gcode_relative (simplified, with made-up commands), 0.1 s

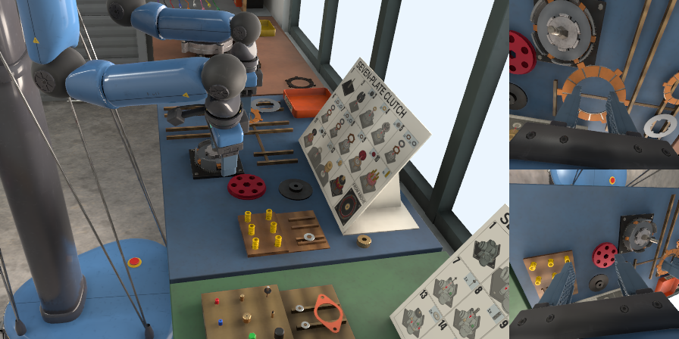R 359 -251 164, 3 35 -94, -22 92 34, 63. L 431 36 109, 0 0 -100, -7 100 0, 41. Base. Camera 296 -1065 697, 13 81 -57, 99 -13 4

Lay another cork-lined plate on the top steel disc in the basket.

T2 G91 G1 X-17.0 Y-16.0 Z5.6 A0.0 B0.0 C0.0 S44.1
